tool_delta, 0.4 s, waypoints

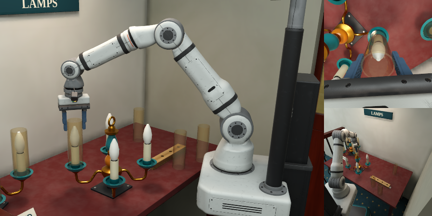R -310 537 1421, 0 100 0, -94 0 -33, 58. Camera 809, 1 30 95, 100 -4 0

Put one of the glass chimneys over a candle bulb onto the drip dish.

R501500514500500500495
